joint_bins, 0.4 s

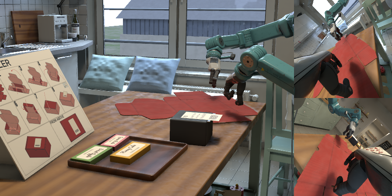R joints 66 56 -68 109 94 -50 -35, 467 -157 905, 8 12 -99, 25 96 14, 27, tips 16 18 106, 16 76 108, 7 43 74. L joints 40 37 -30 111 72 -76 -32, 463 134 906, 8 -10 -99, -27 95 -12, 27, tips 16 -18 106, 16 -76 108, 6 -43 74. Torso joints 286. Base. Camera 873 1628 1253, -6 -98 -21, -100 7 0

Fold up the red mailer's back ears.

139 98 141 52 153 102 58 72 128 128 128 128 128 128 128 128 128 153 108 119 84 113 137 111 73 128 128 128 128 128 128 128 128 128 128 128 128 128
